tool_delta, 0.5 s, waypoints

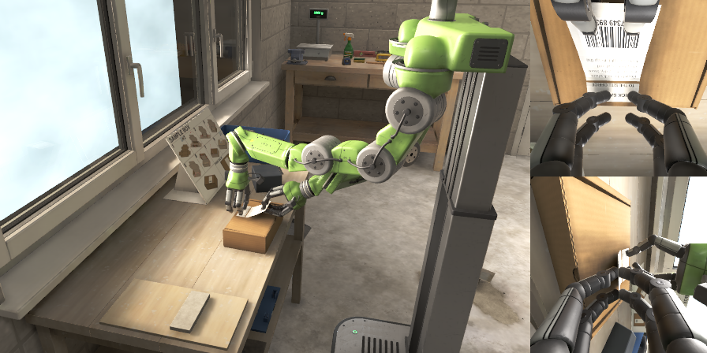R 8 721 1284, -81 53 24, -51 -85 15, 0, tips 19 -6 146, 18 6 146, -18 6 146, -18 -6 146. L -94 740 1305, -5 100 1, -28 0 -96, 23, tips 18 20 146, 18 -19 145, -18 -19 146, -18 18 146. Base. Camera 822, 0 43 90, 100 0 0

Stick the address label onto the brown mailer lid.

R500501500500500500501t500501500i500497499m500497498r500503499 L503501512500500500499t500501501i500499501m500499500r500502500 B500500500
